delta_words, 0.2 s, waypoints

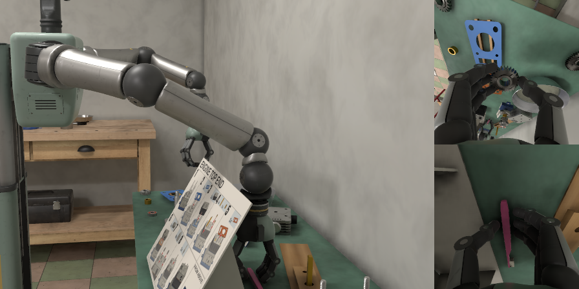R 92 494 1092, -1 100 -1, 98 1 17, 24, tips 0 -21 145, 23 20 146, 0 20 146, -23 20 146. L -72 379 1809, -2 97 -26, 91 13 39, 44, tips 0 28 144, 23 -24 145, 0 -33 147, -23 -26 146. Base. Camera 512, 0 17 99, 100 -1 0

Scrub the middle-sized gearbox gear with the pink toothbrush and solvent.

R left 1 down 1 tipaway 0 open 1t500499500i500500500m500500500r500500500 L up 1 close 15t500483495i500503500m500518496r500507498 B500500500
